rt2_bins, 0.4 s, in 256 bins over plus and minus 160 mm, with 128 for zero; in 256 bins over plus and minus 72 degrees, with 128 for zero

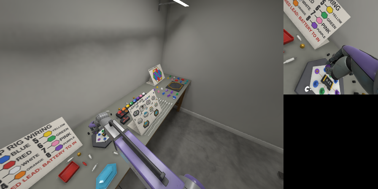R 574 425 1003, 0 0 -100, 54 84 0, 5, tips 16 36 122, 23 57 122, 7 55 122, -8 28 65, -17 31 57. Base. Camera 42 154 1703, 80 -17 -57, -21 -98 0

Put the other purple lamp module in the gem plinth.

0 129 130 79 128 128 128 255 128 128 128 128 128 128 128 128 128 128 128 128 128 128 128 128 128 128
